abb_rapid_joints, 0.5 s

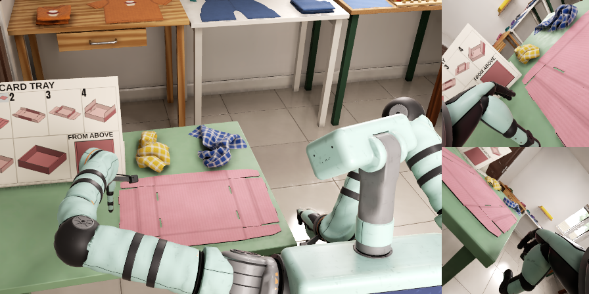R joints 140 23 -119 136 -164 95 -57, 425 1 20, 28 3 -96, 96 9 28, 30, tips 13 10 91, 13 68 91, 5 37 63. L joints 69 101 -59 92 104 -52 34, 583 497 70, 0 0 -100, -100 -7 0, 81, tips 13 10 103, 18 -88 105, 3 -90 105. Torso joints 125. Base. Camera -501 397 972, 81 -15 -57, -16 -99 3
T_ROB_R: MoveAbsJ [139.7,22.8,-119.3,135.8,-164.3,95.4,-57.3], vmax, fine, tool0;
T_ROB_R: g_MoveTo 29.7;
T_ROB_R: Set_thumb [12.7,10.2,90.7];
T_ROB_R: Set_index [12.9,68.1,90.9];
T_ROB_R: Set_middle [5.2,36.7,62.6];
T_ROB_L: MoveAbsJ [68.7,101.0,-59.0,91.9,103.9,-52.1,33.7], vmax, fine, tool0;
T_ROB_L: g_MoveTo 80.6;
T_ROB_L: Set_thumb [12.8,10.4,103.3];
T_ROB_L: Set_index [17.5,-88.1,104.6];
T_ROB_L: Set_middle [3.3,-89.8,105.1];
Set_torso [124.9];
Set_base [0.0,0.0,0.0];

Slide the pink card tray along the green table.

T_ROB_R: MoveAbsJ [139.6,22.8,-119.3,135.8,-164.3,95.3,-57.3], vmax, fine, tool0;
T_ROB_R: Set_thumb [12.4,10.3,90.7];
T_ROB_R: Set_index [12.7,68.2,90.9];
T_ROB_R: Set_middle [5.2,36.8,62.7];
T_ROB_L: MoveAbsJ [70.3,99.8,-60.5,91.4,103.0,-52.3,34.7], vmax, fine, tool0;
T_ROB_L: Set_thumb [13.0,10.4,103.2];
T_ROB_L: Set_index [17.6,-89.6,104.4];
T_ROB_L: Set_middle [3.3,-89.1,105.4];
Set_base [0.0,-0.1,0.0];
